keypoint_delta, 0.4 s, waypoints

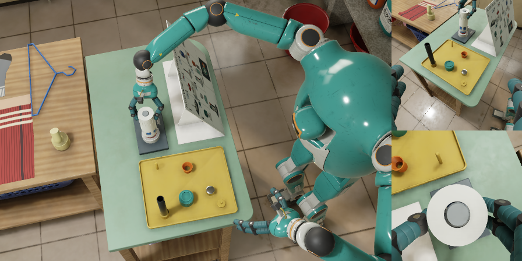R -234 1489 872, -5 91 -41, -99 -1 10, 52, tips 0 -35 145, 12 34 147, -12 34 146. L 134 1276 433, -57 59 57, 73 4 69, 126, tips 0 75 145, 12 -74 147, -12 -74 147. Base. Camera 1660, -3 88 48, 100 3 0

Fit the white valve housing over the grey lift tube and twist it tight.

R500524500485499501514499499t500517496i500486498m500486497 L500500500 B500500500
